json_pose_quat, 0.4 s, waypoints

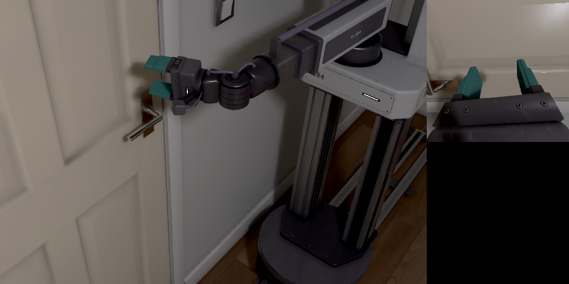R 605 -221 1229, 36 -93 -2, 14 3 99, 64. Camera 1312 490 1905, -60 -46 -66, -62 78 2
{"arm": {"position": [0.605, -0.221, 1.229], "rotation": [0.696, 0.691, 0.179, 0.078], "gripper": 0.064}}

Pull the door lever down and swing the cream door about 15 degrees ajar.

{"arm": {"position": [0.605, -0.221, 1.121]}}
